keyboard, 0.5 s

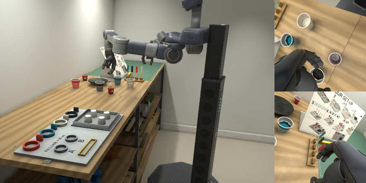R 95 366 1978, 0 100 0, -78 0 63, 46, tips 15 16 124, 24 77 125, 6 77 125, -10 40 66, -21 39 59. L -194 377 1717, -39 80 -46, -52 -60 -60, 56, tips 15 -11 125, 24 -82 126, 7 -82 126, -10 -41 66, -21 -39 60. Base. Camera 538, 1 29 96, 100 -4 0

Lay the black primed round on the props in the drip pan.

L> a9 f9 w64 k7 e28 j10
